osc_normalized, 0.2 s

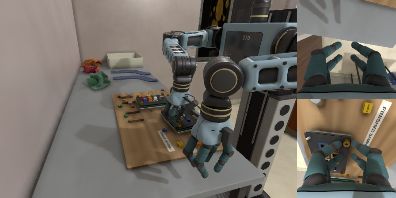R 425 85 55, 2 -6 -100, 98 21 0, 21, tips 18 -19 131, 19 19 131, -19 19 131, -19 -19 131. L 472 355 92, 0 0 -100, -99 -16 0, 22, tips 19 19 131, 19 -19 131, -19 -19 131, -19 19 131. Base. Camera 693 629 403, -25 -89 -39, -96 27 0

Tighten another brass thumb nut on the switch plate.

[0.043, 0.028, -0.002, 0.001, 0.002, 0.646, 0.62, 0.000, 0.000, 0.000, 0.000, 0.000, 0.000, 0.000, 0.000, 0.000, 0.000, 0.000, 0.000, 0.000, 0.000, 0.000, 0.000, 0.000, 0.000, 0.62, 0.000, 0.000, 0.000, 0.000, 0.000, 0.000, 0.000, 0.000, 0.000, 0.000, 0.000, 0.000, 0.000, 0.000, 0.000]
